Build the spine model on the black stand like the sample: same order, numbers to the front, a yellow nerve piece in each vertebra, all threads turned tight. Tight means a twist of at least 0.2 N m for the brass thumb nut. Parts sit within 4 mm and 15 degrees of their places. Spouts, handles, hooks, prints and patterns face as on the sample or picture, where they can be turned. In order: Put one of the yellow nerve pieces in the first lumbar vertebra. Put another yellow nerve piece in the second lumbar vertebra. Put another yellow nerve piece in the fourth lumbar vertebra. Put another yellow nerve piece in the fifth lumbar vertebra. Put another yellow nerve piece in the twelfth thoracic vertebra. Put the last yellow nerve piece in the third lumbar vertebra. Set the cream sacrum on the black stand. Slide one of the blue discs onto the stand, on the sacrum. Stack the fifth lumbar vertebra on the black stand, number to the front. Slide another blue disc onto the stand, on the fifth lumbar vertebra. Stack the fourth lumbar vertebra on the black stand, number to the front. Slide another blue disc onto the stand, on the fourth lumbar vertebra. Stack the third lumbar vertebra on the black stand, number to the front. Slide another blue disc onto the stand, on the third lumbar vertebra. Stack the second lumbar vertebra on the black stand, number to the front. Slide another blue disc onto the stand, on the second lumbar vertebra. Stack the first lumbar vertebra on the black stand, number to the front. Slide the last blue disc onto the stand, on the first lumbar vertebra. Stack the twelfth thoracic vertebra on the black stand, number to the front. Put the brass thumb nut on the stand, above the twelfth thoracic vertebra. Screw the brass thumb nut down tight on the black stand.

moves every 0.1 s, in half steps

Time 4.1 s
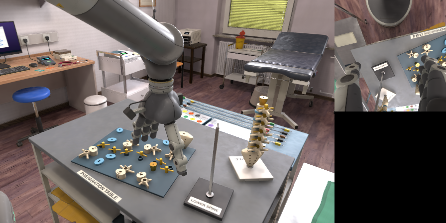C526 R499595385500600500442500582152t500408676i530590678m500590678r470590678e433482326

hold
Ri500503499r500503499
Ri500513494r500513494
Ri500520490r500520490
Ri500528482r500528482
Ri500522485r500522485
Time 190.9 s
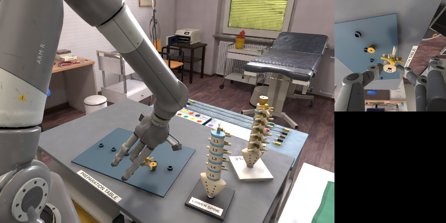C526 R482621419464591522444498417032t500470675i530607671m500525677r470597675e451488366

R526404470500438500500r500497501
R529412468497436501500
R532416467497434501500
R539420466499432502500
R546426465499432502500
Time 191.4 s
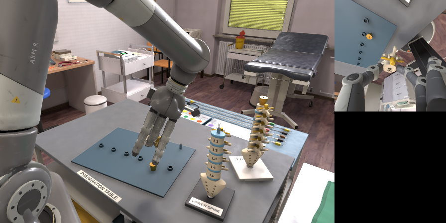C526 R491598409458591497502498400032t500470675i530606672m500525677r470594676e452485358

R552432465499432502500
R557436470497432501500
R566440474497432501500
R572444480499432502500
R581450484499434502500
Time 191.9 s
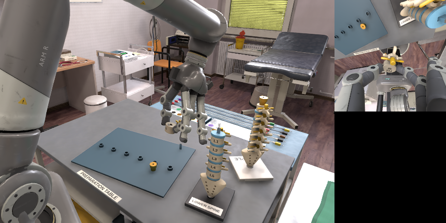C526 R509581401468591473561498421032t500470675i530606672m500525677r470594676e457487360

R588456489500436500500
R595462497498440499500
R599468502498444499500
R593478505500454500500
R581488506500464500500
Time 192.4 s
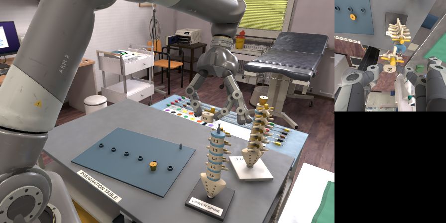C526 R535572401485591461592498460032t500470675i530606672m500525677r470594676e467494367

R558500504498478499500
R536508504498490499500
R516508503
R504502500
hold
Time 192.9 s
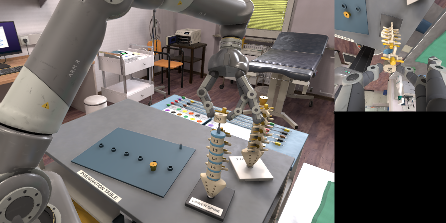C526 R542573401488590459594497467032t500470675i530606672m500525677r470594676e472498371

hold
R498500499508498497500
R499502497513498495500
R498500495516498494500
R499502497516496494500
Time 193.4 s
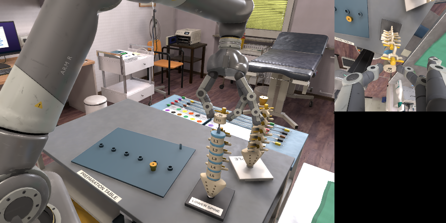C526 R542574401492594468595498468032t500470675i530606672m500525677r470594676e469494366

R498506499513496495500
R498508499511498496500
R500514500
R500516500
R500518500
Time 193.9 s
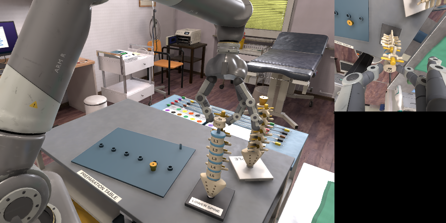C526 R541577401494596473595497469032t500470675i530606672m500525677r470594676e467491363

R500518500
R500518500500498500500
R500518500500494500500
R500518500501492498500
R500516500501494498500
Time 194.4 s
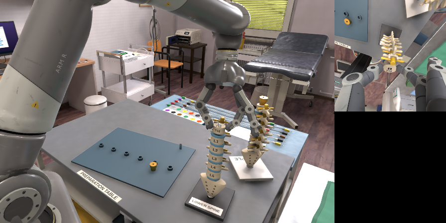C526 R541583401496596473596497473032t500470675i530606672m500525677r470594676e467492363

R498508499
hold
hold
Rt500506498m500492498
Rt500501500i500501500m500499500
Rt500498500m500501500
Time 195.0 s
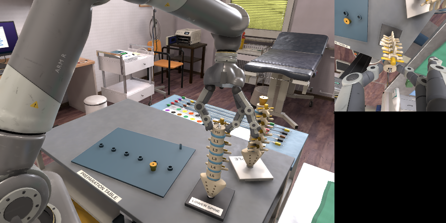C526 R541583401496596473596497474034t500470676i530605672m500526678r470594676e467492363

Rt500497500m500502500
Rt500496500i500501500m500503500
Rt500492500i500505497m500509500r500509496
Ri500511492m500509500r500519490
Ri500512491r500520489
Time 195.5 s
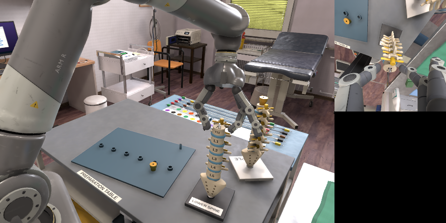C526 R541583401496596473596497474050t500462676i530611668m500535678r470607670e467492363

Ri500508494r500517488
Ri500505496r500513490
Ri500505495m500501500r500510492
Ri500506495
Ri500507494
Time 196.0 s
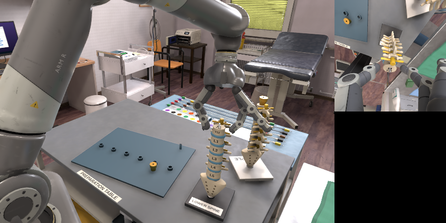C526 R541583401496596473596497474053t500461676i530622660m500537678r470624657e467492363

hold
hold
R502484514t500505500m500496500
R503464530r500500499
R497448552500498500500m500496500
R484442565t500501500m500499500
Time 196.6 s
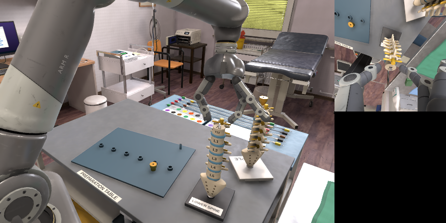C526 R541576407496596474597497474046t500465676i530625657m500534678r470622660e467493365

R462452573502496501500t500504499i500498501m500493499r500501499
R443470572504492500500t500501500i500499500m500498500r500504496
R421500566507490499500t500506499i500498502m500492498r500503498
R407530559510488498500t500501500i500502499m500498500r500505495
R404558547510486498500t500500501m500502501
